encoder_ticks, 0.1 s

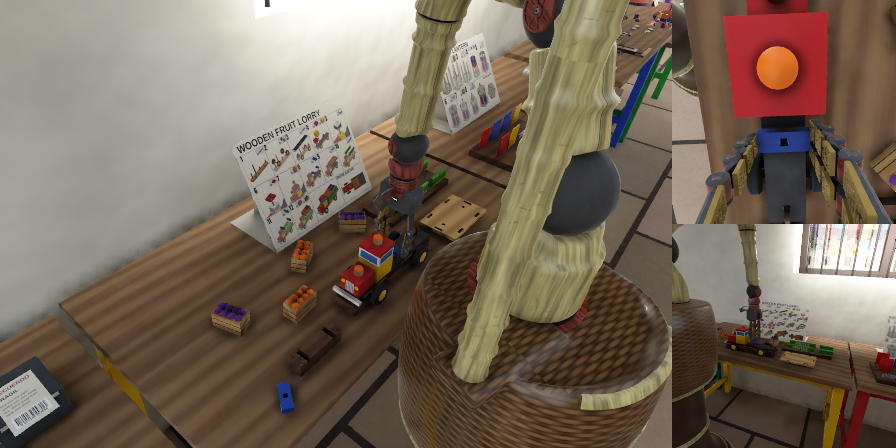R joints 12 22 45 105 1 7 61, 430 -85 92, 0 0 -100, 96 28 0, 57. Torso joints 387. Base. Camera -237 570 871, 64 -46 -62, -55 -83 4
2186,2296,2562,3244,2055,2132,2740,57,387,0,0,2048

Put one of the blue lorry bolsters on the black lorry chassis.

2187,2303,2566,3238,2059,2127,2735,47,387,0,0,2048
